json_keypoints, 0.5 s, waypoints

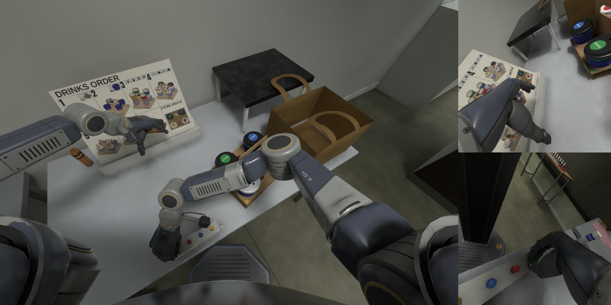R 166 178 56, 0 -1 -100, -92 39 0, 4, tips 15 38 124, 24 57 126, 6 56 125, -10 40 64, -22 39 58. L 502 280 204, 0 0 -100, -88 48 0, 96, tips 15 12 123, 24 -106 124, 6 -106 125, -10 -40 66, -21 -39 60. Base. Head 0 56. Camera 105 3 721, 56 0 -83, 0 -100 0
{"right": {"points": [166.2, 179.0, 176.1, 177.5, 173.6, 56.1, 155.4, 182.8, 56.0], "thumb": [15.2, 37.7, 124.3], "index": [24.3, 56.7, 125.8], "middle": [6.2, 56.5, 125.5], "ring": [-9.7, 40.2, 64.0], "little": [-21.6, 39.3, 57.7]}, "left": {"points": [501.6, 279.7, 324.0, 450.9, 307.7, 204.0, 552.5, 251.6, 204.0], "thumb": [15.1, 12.1, 122.7], "index": [23.9, -106.4, 124.1], "middle": [6.2, -106.5, 125.0], "ring": [-9.7, -40.3, 66.0], "little": [-21.2, -38.7, 59.9]}, "base": [0.0, 0.0, 0.000], "head": [0.000, 0.977]}

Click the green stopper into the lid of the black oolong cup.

{"right": {"points": [166.1, 179.0, 176.9, 175.7, 174.3, 56.9, 157.0, 182.2, 56.8], "thumb": [16.0, 48.0, 121.0], "index": [23.2, 50.7, 123.8], "middle": [6.1, 51.5, 123.5], "ring": [-9.6, 40.2, 58.5], "little": [-20.8, 39.8, 53.7]}, "left": {"points": [501.5, 279.7, 324.1, 450.9, 307.7, 204.0, 552.4, 251.6, 204.1], "thumb": [15.2, 12.4, 122.6], "middle": [6.1, -106.9, 124.9], "ring": [-9.8, -40.4, 65.7], "little": [-21.0, -38.7, 60.1]}, "base": [-0.1, 0.0, 0.000]}
